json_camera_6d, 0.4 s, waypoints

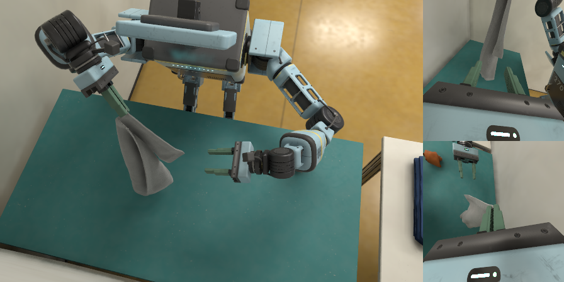R -214 -74 811, 49 77 40, -10 51 -86, 4. L -2 61 1005, -94 0 33, 14 -90 42, 50. Base. Camera 2106, -4 -42 -91
{"right": {"position": [-0.214, -0.074, 0.811], "rotation": [0.865, -0.383, -0.323, -0.097, 0.505, -0.857], "gripper": 0.004}, "left": {"position": [-0.002, 0.061, 1.005], "rotation": [-0.294, -0.442, -0.847, 0.145, -0.897, 0.418], "gripper": 0.050}, "base": [0.000, 0.000, 0.000]}

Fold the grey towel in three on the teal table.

{"right": {"position": [-0.214, -0.075, 0.811], "rotation": [0.866, -0.383, -0.322, -0.095, 0.505, -0.858], "gripper": 0.000}, "left": {"position": [-0.002, 0.060, 1.005], "rotation": [-0.294, -0.442, -0.847, 0.143, -0.897, 0.418], "gripper": 0.050}, "base": [0.000, 0.000, 0.000]}
